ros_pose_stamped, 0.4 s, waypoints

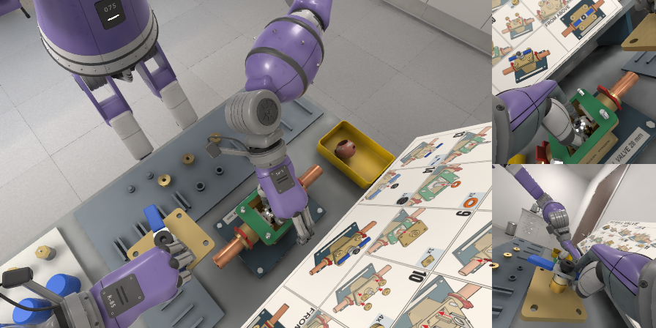R 519 -184 143, -7 46 -89, 25 87 43, 0, tips 16 45 121, 24 51 124, 5 41 118, -11 43 56. L 555 0 52, 8 0 -100, -97 21 -8, 57, tips 18 -7 124, 17 -52 126, 4 -106 125, -12 -107 122. Base. Camera 655 -160 605, -37 30 -88, 66 75 -2
right_pose: {position: {x: 0.5190, y: -0.1841, z: 0.1426}, orientation: {x: -0.112, y: -0.965, z: -0.230, w: 0.063}}
right_gripper: {position: 0.0000}
right_thumb: {thumb_x: 0.0161, thumb_y: 0.0452, thumb_z: 0.1207}
right_index: {index_x: 0.0241, index_y: 0.0512, index_z: 0.1236}
right_middle: {middle_x: 0.0052, middle_y: 0.0409, middle_z: 0.1183}
right_ring: {ring_x: -0.0109, ring_y: 0.0433, ring_z: 0.0558}
left_pose: {position: {x: 0.5554, y: -0.0001, z: 0.0521}, orientation: {x: -0.628, y: 0.777, z: -0.024, w: 0.032}}
left_gripper: {position: 0.0570}
left_thumb: {thumb_x: 0.0183, thumb_y: -0.0070, thumb_z: 0.1243}
left_index: {index_x: 0.0168, index_y: -0.0521, index_z: 0.1258}
left_middle: {middle_x: 0.0041, middle_y: -0.1059, middle_z: 0.1252}
left_ring: {ring_x: -0.0121, ring_y: -0.1071, ring_z: 0.1217}
base: {forward: 0.0000, left: 0.0000, turn_left: 0.000}

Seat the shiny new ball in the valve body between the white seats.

right_pose: {position: {x: 0.5181, y: -0.1845, z: 0.1458}, orientation: {x: -0.113, y: -0.964, z: -0.229, w: 0.066}}
right_thumb: {thumb_x: 0.0171, thumb_y: 0.0712, thumb_z: 0.1076}
right_index: {index_x: 0.0179, index_y: 0.0302, index_z: 0.1127}
right_middle: {middle_x: 0.0041, middle_y: 0.0346, middle_z: 0.1133}
right_ring: {ring_x: -0.0108, ring_y: 0.0437, ring_z: 0.0565}
left_pose: {position: {x: 0.5531, y: -0.0011, z: 0.0530}, orientation: {x: -0.629, y: 0.776, z: -0.025, w: 0.032}}
left_gripper: {position: 0.0820}
left_thumb: {thumb_x: 0.0096, thumb_y: 0.0196, thumb_z: 0.1190}
left_index: {index_x: 0.0169, index_y: -0.0511, index_z: 0.1259}
left_middle: {middle_x: 0.0042, middle_y: -0.1061, middle_z: 0.1251}
left_ring: {ring_x: -0.0120, ring_y: -0.1062, ring_z: 0.1216}
base: {forward: 0.0001, left: 0.0000, turn_left: 0.000}
